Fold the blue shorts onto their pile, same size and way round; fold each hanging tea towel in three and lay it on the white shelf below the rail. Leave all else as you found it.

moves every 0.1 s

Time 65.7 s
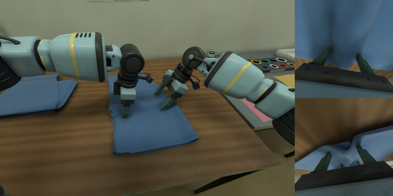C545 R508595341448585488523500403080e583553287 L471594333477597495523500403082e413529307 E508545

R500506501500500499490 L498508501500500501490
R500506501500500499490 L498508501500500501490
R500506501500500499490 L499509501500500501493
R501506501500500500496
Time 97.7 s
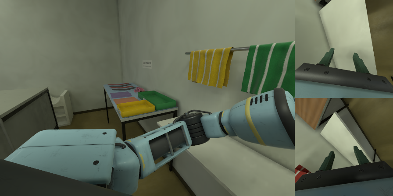C518 R588564236554578533416553510060e568539141 L609564292547588495413548509059e537555340 E580518

B489494548
B491495539
B494497528
B496498517
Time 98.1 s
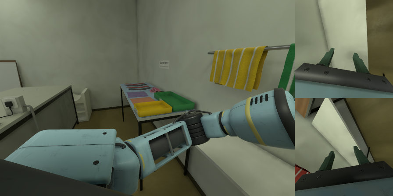C518 R588564236554578533416554510060e569539143 L609564292547588495413548509059e535555341 E580518

hold
hold
hold
hold
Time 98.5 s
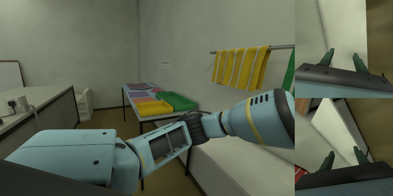C518 R588564236554578533416553510060e569539143 L609564292547588495413548509059e534555341 E580518

hold
hold
E498500
E483501
E454502
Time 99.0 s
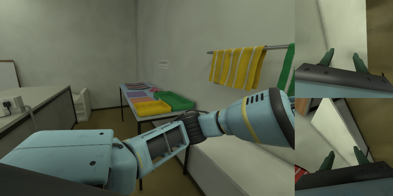C518 R588564239552578535416553507060e572539146 L606564297548588497412548506059e530555343 E578518

E420503
E391504
E376505
E376505
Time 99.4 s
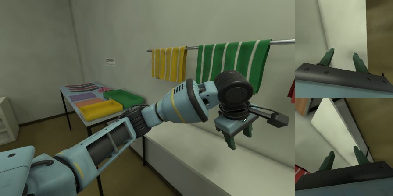C519 R575564280531578555421553469060e602539189 L566564339544588518419548466059e477554347 E551519

E392505
E423503
hold
hold
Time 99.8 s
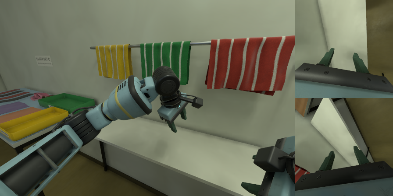C520 R555564303512578562436553445060e610538226 L527564356536588531434548442059e441554335 E533520

hold
hold
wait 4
R499501501500500501500
R499502503500501504500e501498498
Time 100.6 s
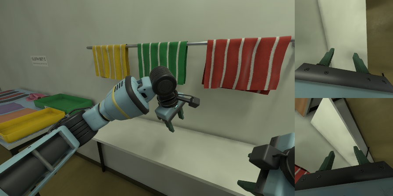C520 R554564304511578562436553445060e610539227 L526564356536588532435548441059e440554334 E532520

R498503505501503506500e502498497
R498504506501504509500e502500497
R497506508501504512500e503499495
R497507510501505514500e504497494
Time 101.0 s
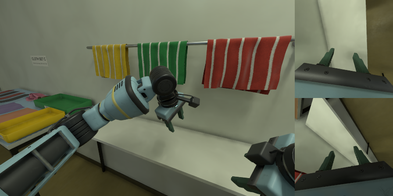C520 R553566306504578562427544449060e611538225 L526564356535588532435548441059e440554334 E532520

R498506512502507517500e504498493
R498506513502508519500e505498492
R499505515502509522500e504496491 Le498499500
R501504516502510524500e504495490
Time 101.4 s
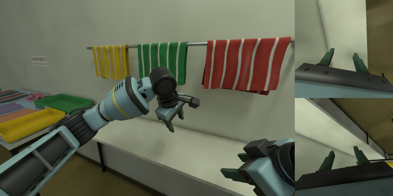C520 R552569312489575565411522460060e612537222 L526564356536588532435548441059e440554334 E532520

R504502517502512525500e505498490
R507498518503513527500e505497489 Le501498500
R510497518504513529500e505497488
R515495518504514529500e505496487
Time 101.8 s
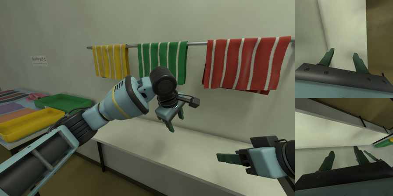C520 R555569320474565571404485478060e614535218 L526564356535588532435548441059e439554334 E532520

R520491518504515530500e505495486
R523489517505514531500e505499487
R528485517506514531500e505499487
R532485514506514529500e504498488
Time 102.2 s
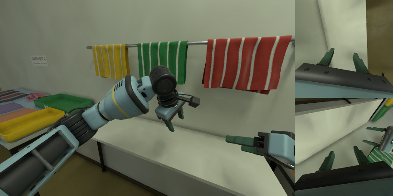C520 R565564328465545582418443496060e616534212 L526563356536588532435548441059e439554334 E532520

R536483512507513529500e504497487
R538481509508512528500e504498486
R540480506509511526500e502499488
R541482503509510524500e503499489 Le501503501
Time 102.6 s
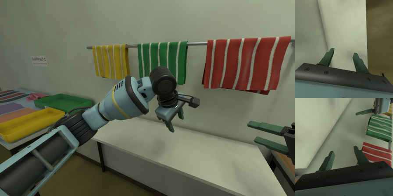C520 R582557332468520592449414501060e618534207 L526564357535588532435548441059e439554334 E532520

R540482501509509522500e502499489
R538484498509507520500e502499491
R536482497509507517500e502499491
R531486495508506514500e502501493
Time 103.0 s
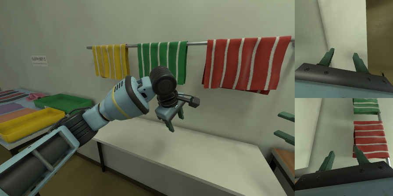C520 R596550331475501597474404494060e619532202 L526564356536588532435548441059e440554334 E532520

R527489495507504512500e501499495
R521490495505503509500e501499495
R515493496504502506500e501501497
R509496497503502504500e500499498
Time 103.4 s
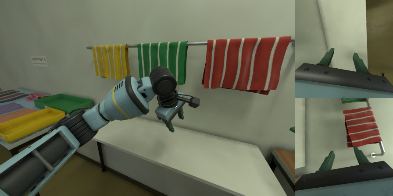C520 R607545329482488598490402486060e619532200 L526564356536588532435548441059e440554334 E532520

R504499499501501502500e500499498
hold
hold
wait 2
E497500
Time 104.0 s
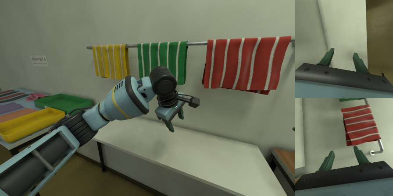C520 R609544329483486598492401485060e619532200 L526564356536588532435548441059e440554334 E532520

E478502
E448503
E417505
E400506
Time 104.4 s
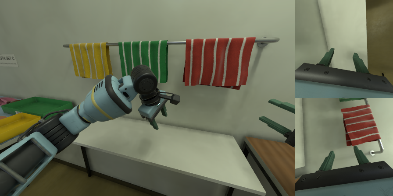C521 R590544348466486593495401483060e623532223 L503564360529588538446548430059e422554322 E522521

E402506
E424505
hold
hold
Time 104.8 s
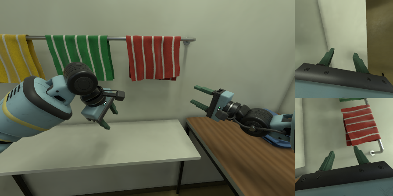C522 R543543373436486575501401483060e618531268 L457563354514588545474548416059e395554291 E501522

hold
hold
hold
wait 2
L501499501502498500500
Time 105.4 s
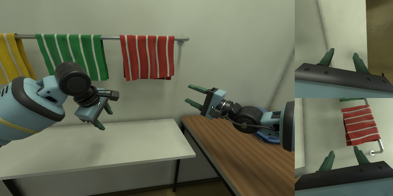C522 R540543374434486574502402483060e617531271 L455563354513588546476548415059e394554289 E500522

R500500501 L502498503504496500500
R500500501501500500500 L503498503505496501500
R499500501 L503498504506496502500
R499500501501501501500 L503498504507496502500
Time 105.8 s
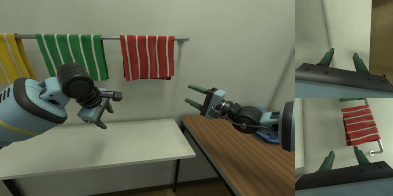C522 R540543375434485574502402482060e617532271 L456562355509584553480554418059e394554289 E500522

R499500501502501501497 L503498504507495501500
R498500502502501501500 L504498504507495501500
R498500502502501501500 L504498504507495501500
R498500502502501501500 L504497505508495501500
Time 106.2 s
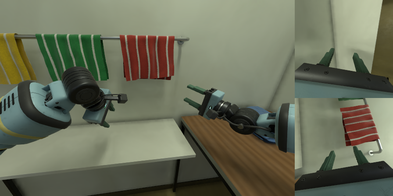C522 R539543375435482574503402479057e616533272 L457561357503578562485562423059e396554290 E500522

R498499502502501501500 L504497505509496501497
R497499503503501501500 L504497505509495501500
R497500503503501501500 L504498505509495501500
R497500503503501501500 L504497505509495500500
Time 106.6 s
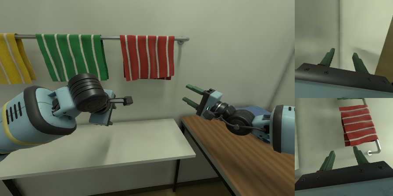C522 R538543377437478574504403475057e615534274 L459560359497569572490572431056e397555290 E500522

R497500502503501501497 L504497505509495500500
R496500503503501501500 L504497506510496500500
R497500503504502501500 L504497506510496500500
R497500503504502501500 L505497506510496500500
